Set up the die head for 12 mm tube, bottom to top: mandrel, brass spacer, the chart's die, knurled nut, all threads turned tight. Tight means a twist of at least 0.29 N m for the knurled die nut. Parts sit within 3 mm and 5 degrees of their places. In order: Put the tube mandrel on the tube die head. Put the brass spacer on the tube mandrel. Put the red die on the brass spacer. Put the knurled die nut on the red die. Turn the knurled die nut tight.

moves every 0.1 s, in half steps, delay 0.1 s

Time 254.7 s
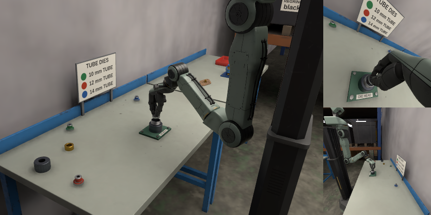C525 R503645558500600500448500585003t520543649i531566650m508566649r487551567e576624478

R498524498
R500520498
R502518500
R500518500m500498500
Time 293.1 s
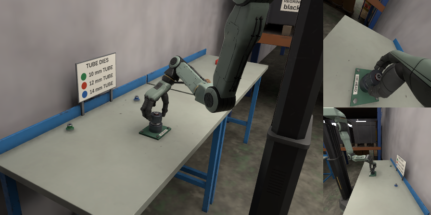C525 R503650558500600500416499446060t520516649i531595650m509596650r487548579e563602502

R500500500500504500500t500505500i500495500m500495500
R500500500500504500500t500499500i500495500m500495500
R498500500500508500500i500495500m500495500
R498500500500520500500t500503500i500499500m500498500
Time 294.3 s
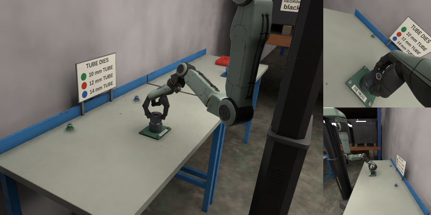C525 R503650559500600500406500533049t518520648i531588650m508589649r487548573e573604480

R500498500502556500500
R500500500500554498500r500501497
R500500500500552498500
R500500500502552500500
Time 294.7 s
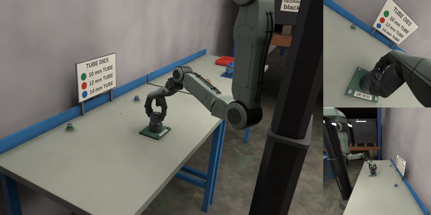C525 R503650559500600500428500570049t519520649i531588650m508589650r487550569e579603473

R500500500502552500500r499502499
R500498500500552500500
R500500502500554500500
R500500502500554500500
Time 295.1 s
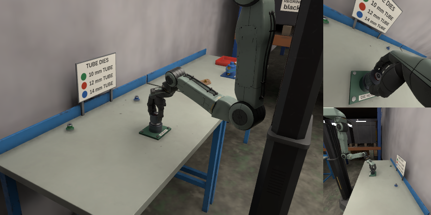C525 R503650559500600500461500592049t519520649i531589650m508589650r486552568e582603473

R500498500500558498500
R500500500500562498500
R500500502500566500500
R502498502500572500500
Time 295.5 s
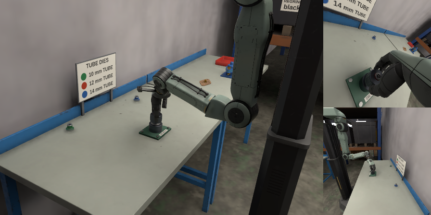C525 R503650559500600501505500600049t519520649i531588650m508588650r486552568e578604479

R502498500500576500500
R502500502498578500500
R502498502498576498500
R500498500498562498500
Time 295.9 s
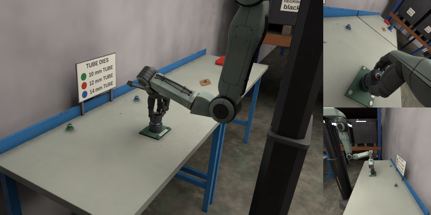C525 R504650559499600501558500581049t519519649i531588650m508588650r486552568e566604487

R500498500498544498500
R502498502498522500500
hold
hold
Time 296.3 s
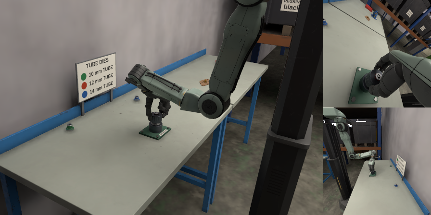C525 R504650559500600500578500563049t519519649i531588650m508588650r486552568e556603492

Rt502513498i499494499m500495498
R502498502500498500500t500503500i500499500m500499500
R502498500500496500500t500499500i500501500m500501500
R500498500498492500500
R500500500498480500500i500501500m500501500
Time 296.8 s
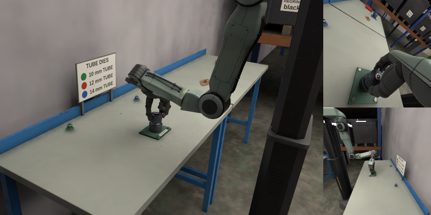C525 R504650559500600501577499564052t519517649i531589650m508589650r486552568e557603492

R500500500500466500500t499500500i500501500m500501500
R500502500500450500500t499497500i500504500m500504500
R500502500500436502500t500496500i500506500m500507500r500498504
R502500500500428502500r501497508
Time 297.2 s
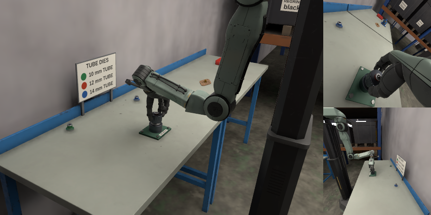C525 R503650559501600500559500581056t519516649i531591650m508591650r486552568e562604489

R500500500500428500500t501500500i499503500m500503500r501497508
R500500500500428500500t500502500r500499506
R500502500500430502500r500500504
R500500500500434502500t500502500r500500503
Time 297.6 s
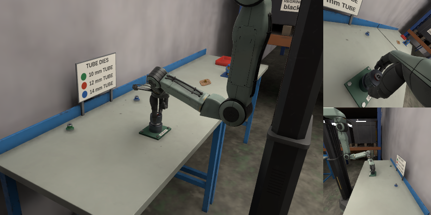C525 R503650559501600500509500600063t519514649i531596650m508597650r487549576e575604481

R500500498502440502500
R500500498502444502500
R498500500500446502500
R500502500498446502500
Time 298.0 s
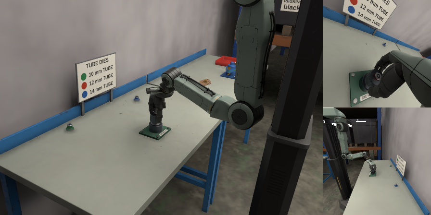C525 R503650559500600500463500593061t519516649i530596650m508597650r487549579e581603474

R500500500500448502500
R500500500500450500500
R498500500500450500500
R500500500500446502500
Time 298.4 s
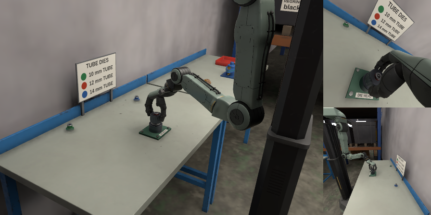C525 R503650559500600500430500571061t519516649i530596650m508597650r487549579e580603473

R500500500500444500500
R500500500500442500500
R500500498498436500500
R500500500498432500500
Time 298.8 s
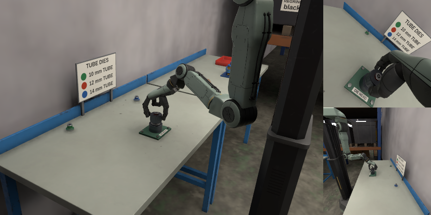C525 R503650558500600501407500536061t519516649i530596650m508597650r487549579e575604478

R500500500498430500500
R500500500498428500500
R500500500498428498500
R502500500498436498500
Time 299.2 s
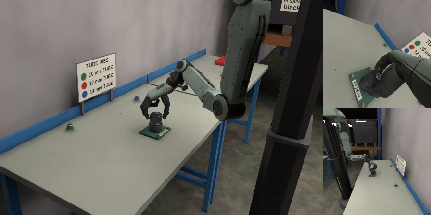C525 R503650558499600500401499484061t519516649i530596650m508597650r487549579e568604491

R500500500498448500500
R500500500500464500500
R500500498500484498500
hold
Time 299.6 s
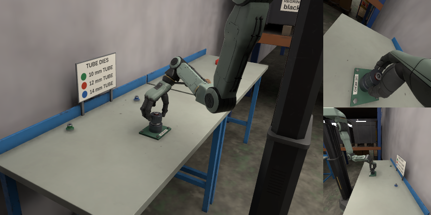C525 R503650559499600500415499447061t519516649i530596650m508597650r487549579e563602502

hold
hold
Rt500503500i500497500m500496500
Rt500505500i500495500m500495500
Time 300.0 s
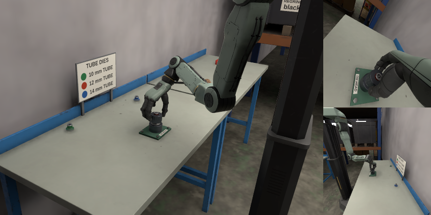C525 R503650558500600500416500446061t519516649i530596650m508597650r487549579e563602502

R500500500500502500500i500495500m500495500
Rt500499500i500495500m500495500
R500500500500504500500t500499500i500495500m500495500
R500500500500508500500t500500499i500499500m500499500
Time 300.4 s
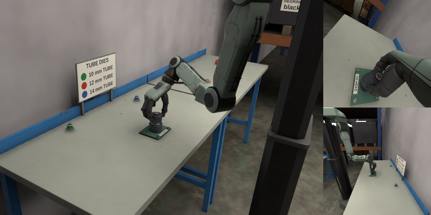C525 R503650558500600500416500447054t519518649i531591650m508590650r487549579e563602502

R500500500500520500500t501508499i500497499m500497499r500500499
R502500500500534500500t501515498i499494499m500494498r500500496
R502500500500554500500t502519497i499492498m500492497
R500500500500570500500t502518498i499492499r500500496
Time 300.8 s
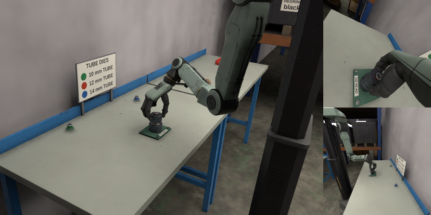C525 R503650558500600500407500464051t519519648i531590650m508590650r487549577e565603498

R500500500502578500500t502518498i499490499m499490498r500500497
R500500500502578500500r500500497
R500500500502572500500r500501497
R500500500502566500500
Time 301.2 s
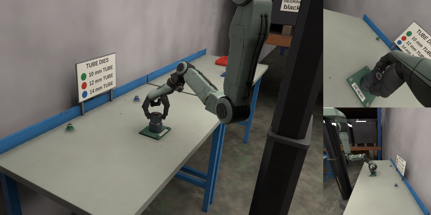C525 R503650559500600499402500521050t519520649i531589650m508589650r487549573e571604483

R502500500502562500500r500501497
R502500500502556500500
R500500500502554500500i499490498m500491497r500501497
R500500500500552498500
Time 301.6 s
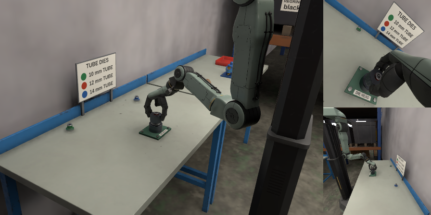C525 R503650559500600500421500562050t519520649i531589650m508589650r487550569e577604474

R502500500500552498500
R502500500502552500500
R502500500502554500500
R502500500500554500500
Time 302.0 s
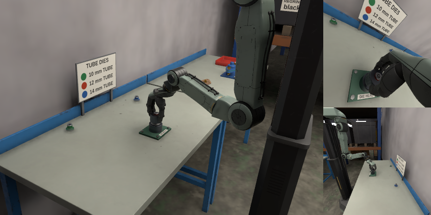C525 R503650559500600500451500587050t519520649i531589650m508589650r487551568e581603473

R500500500500554500500
R500500500500556500500
R502500500500562498500
R502500500500566498500
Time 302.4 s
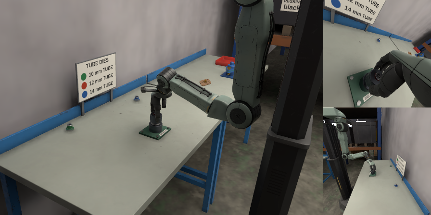C525 R503650559500600500492500600050t519519649i531589650m508589650r487551568e580604477

R500500500500572500500
R500500500500576500500
R500498500500578498500
R500498500500574498500
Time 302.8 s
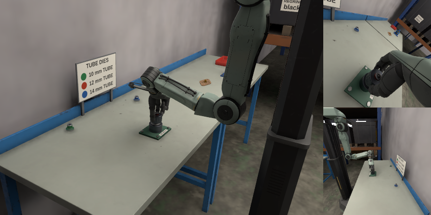C525 R503651559499600500546500589050t519519649i531589650m508589650r487551568e569604485

R500500500500560498500
R502498500498544500500
R502498500498522500500
hold
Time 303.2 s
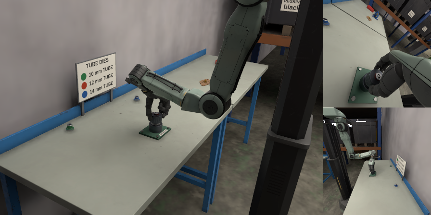C525 R503651559500600500577501563050t519519649i531589650m508588650r487551568e557603492

hold
Rt501513498i499494499m500495499r500501500
Rt500503500i500499500m500499500r500501500
R500498500500496500500t500499500i500501500m500501500r500499500
R500498500500492500500r500499500
R500500500500480500500t500499500i500501500m500501500
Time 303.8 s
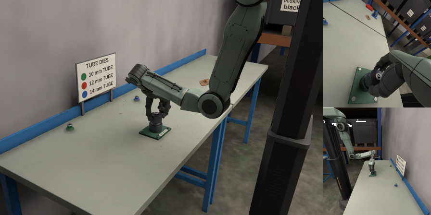C525 R504650559500600500577500564053t519518649i531590650m508589650r487551568e556603492

R500500500500466500500i500501500m500501500
R500500500500450500500t500497500i500504500m500504500
R500500500502436500500t500496500i500505500m500506500r500499504
R502500500502430500500t500498500r500499506
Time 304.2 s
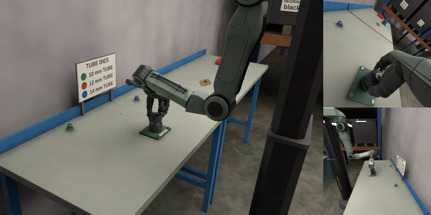C525 R503650559500600499559500581056t519516649i531592650m508591650r487550568e562604489

R500500500500428502500t500501500r500498509
R500500500500428502500i500501500r500499507
R500500500500428502500r500500505
R500500500502434502500
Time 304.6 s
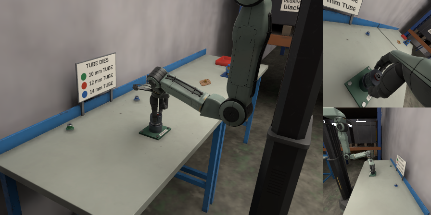C525 R503650559501600499509501600062t519515649i531596650m508596650r487548577e575604481

R500500500502440502500
R500502498500444502500
R500500500500448502500
R500502500500450500500
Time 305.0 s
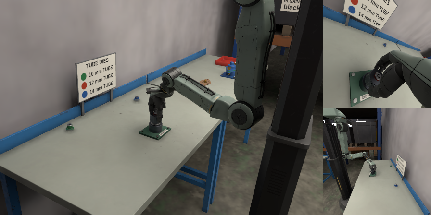C525 R503650559500600500462500593061t519516649i531596650m508596650r487549579e581603474

R498500500500450500500
R498500500500450502500
R500500500500448502500
R500500500500446500500
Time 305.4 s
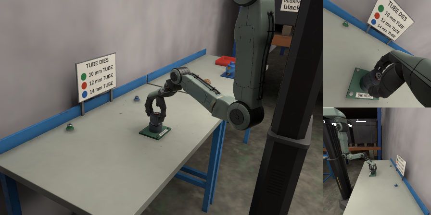C525 R503650559500600500430500572061t519516649i531596650m508596650r487549579e580603473

R500500500500444500500
R500500500500442500500
R500500500498438500500
R500500500498432500500
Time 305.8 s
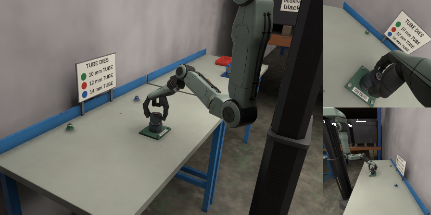C525 R503651558500600501407500536061t519516649i531596650m508596650r487549579e575604477

R500500500498430500500
R500500500498428500500
R502500500498428500500
R502500500498434498500
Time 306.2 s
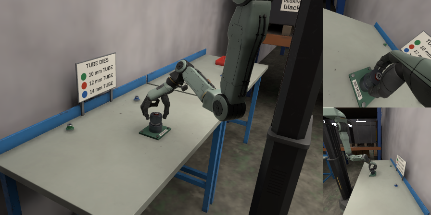C525 R503650558499600500401500484061t519516649i531596650m508596650r487549579e568604491

R500500500498446498500
R498500500498462500500
hold
R502500498500496498500
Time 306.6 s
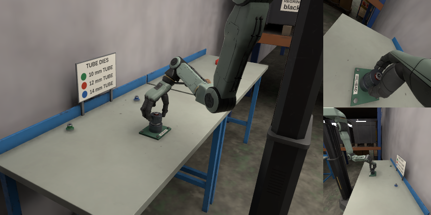C525 R503650559499600500416499446061t519516649i531596650m508596650r487549579e563602502

hold
hold
Rt500503500i500497500m500497500
R498500502500502500500t500505500i500495500m500495500
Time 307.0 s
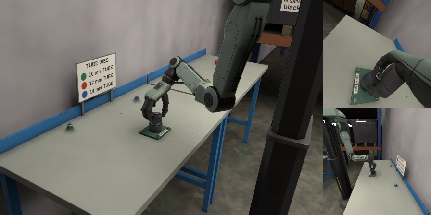C525 R503650558500600500417500445061t519516649i531596650m508596650r487549579e562602502

Ri500495500m500495500
R500500500500502500500t500505500i500495500m500495500
R500500498500504500500t500499500i500495500m500495500
R500500498500508500500t500503499i500498499m500498499
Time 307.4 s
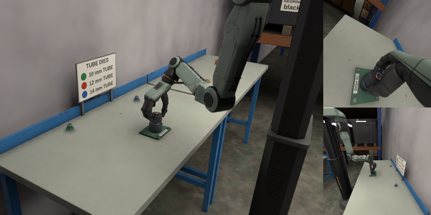C525 R503650559500600500416500446053t519519649i531591650m508591650r487549579e562602502

R502500500500520500500t501511498i499496499m500496498r500500498
R502500500500534500500t502519497i499494499m500493498r500500496
R500498500500550500500t502518497i499492499m500492498
R500498500500564500500t502518497i499490499m500490498r500500497
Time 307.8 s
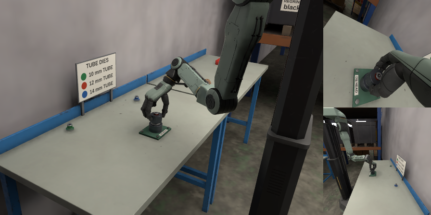C525 R503651558500600500409500459051t519520648i531590650m508590650r487549577e565603498

R500500500502570500500r500500497
R500500498502570500500r500500497
R500500498502570500500r500501497
R500500500502568498500t503518497r500501497
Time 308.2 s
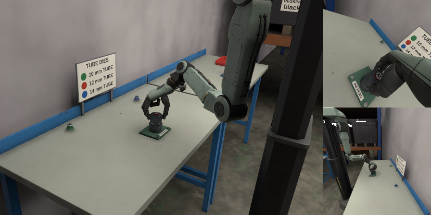C525 R503651558500600499400500509050t518520648i531589650m508590650r487549573e571604485

R500500500502564498500
R500500500502560500500r500501497
R502500498502556500500
R500500498500554498500
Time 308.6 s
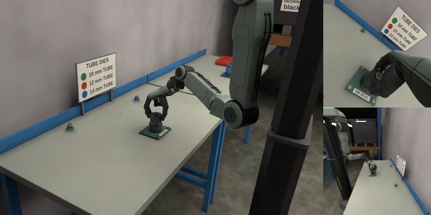C525 R503651559500600500416500555050t519520648i531589650m508590650r487550570e577604474

R500500500500552498500
R500500500500550498500
R500500498500550498500
R500500500500552500500
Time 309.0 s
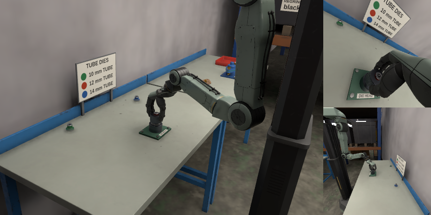C525 R503651559500600500444500583050t519520648i531589650m508590650r487551568e581603473

R500500500500554500500
R500500500500554498500
R500500500500558498500r500501499
R500500500500566500500
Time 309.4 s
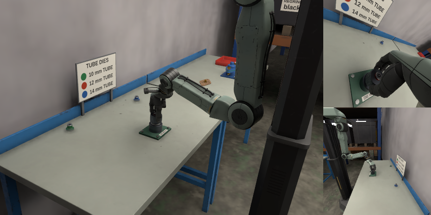C525 R503651559500600500481500598050t520520648i531589650m508590650r487551568e580604476

R500500500500570500500
R500500500498570500500
R500498500498572500500
R500498500498572498500
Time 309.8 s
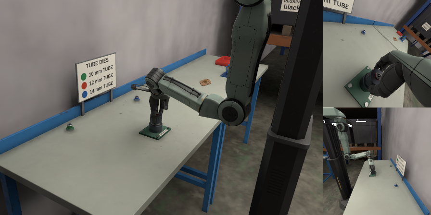C525 R503651558499600501532500595050t520520648i531589650m508589650r487552567e571604484

R500500500498566498500
R500498500498554500500
R500498500498536500500
R500498500498518500500
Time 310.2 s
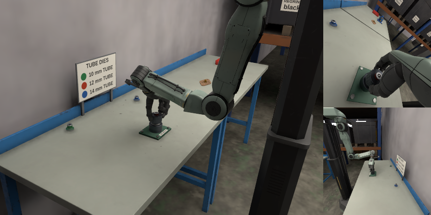C525 R503651558500600501573500569050t520520648i531589650m508589650r487552567e558603491

hold
hold
hold
hold
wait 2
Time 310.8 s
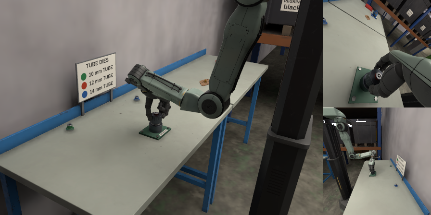C525 R503651558500600500578500563050t520520648i531589650m508590650r487552567e556603493

Rt501511499i499494499m500495499
R500496500500498500500t500502500i500499500m500499500
R500496500500496500500t500499500i500501500m500501500
R500498500500492500500
R500498500500480500500t500500499i500501500m500501500
R500500498500466500500t500499500i500501500m500501500
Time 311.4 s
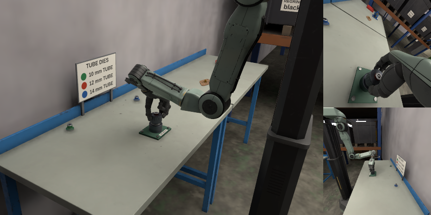C525 R503650558500600500576500565054t520518649i531591650m508591650r487552567e557603492

R502500498500450500500t500496500i500504500m500504500
R502500500500436500500i500506499m500505499r500498505
R502500500500430502500t500498500r500497508
R500500500500428502500t500501500i499502500m500502500r500498509
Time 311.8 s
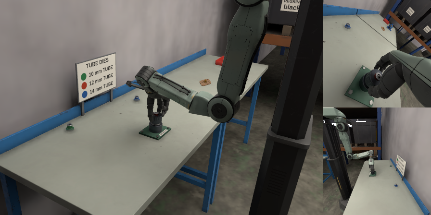C525 R503650558501600500548500588060t520515648i531595650m508595650r487551568e566604487

R500500500502430502500r500499507
R500502500502432502500
R500502500500436502500i500499500r500500502
R500500500500440500500r500500501
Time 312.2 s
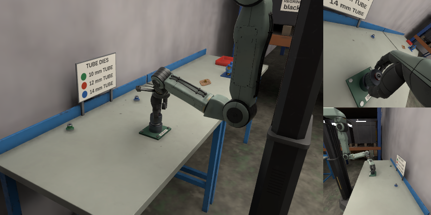C525 R503650558500600500496500600062t520516648i530597650m508597650r487549578e578604479

R500500500502444500500r500500501
R500500500500446502500
R502502500498448502500
R500500500500450502500
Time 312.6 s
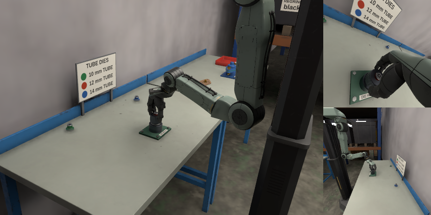C525 R503650558501600500454501589061t520516648i531596650m508597650r487549579e581603474

R500500500500450502500
R500500500500450502500
R500500502500446500500
R500500500500444500500
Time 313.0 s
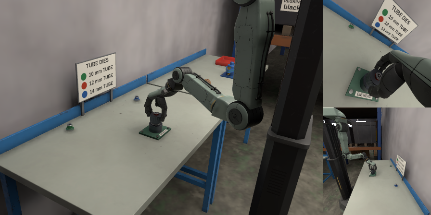C525 R503650558500600500424500565061t520516648i531596650m508597650r487549580e579603473

R500500500500442500500
R500500500500436500500
R500500500498432500500
R500500500498430500500
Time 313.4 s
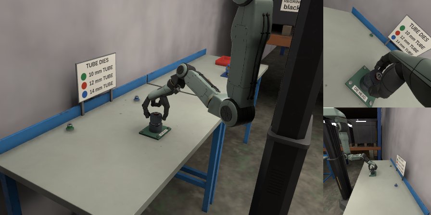C525 R503650558500600501403500525061t520516648i531596650m508597650r487549580e573604480

R500500500498430500500
R500500500498430498500
R500500500498432498500
R500500500498444500500
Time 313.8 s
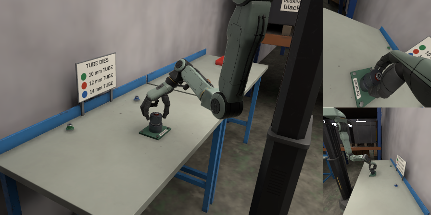C525 R503650558500600500404500473061t520516648i531596650m508597650r487549580e567604494

R500500500498460500500
R500500498500480498500
hold
hold
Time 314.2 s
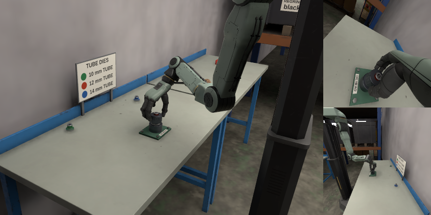C525 R503650558500600500417500444061t520516648i531596650m508597650r487549580e562602502

hold
hold
hold
R500502500
